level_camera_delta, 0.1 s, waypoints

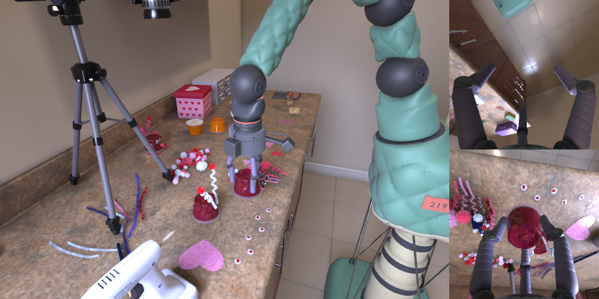R 43 391 545, 0 100 1, 29 1 -96, 62. L 408 191 251, 0 100 0, 93 0 -38, 102. Camera 482, -2 48 87, 100 4 0

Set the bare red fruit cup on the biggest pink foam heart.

R480500423499500500497 L500500500500500500500
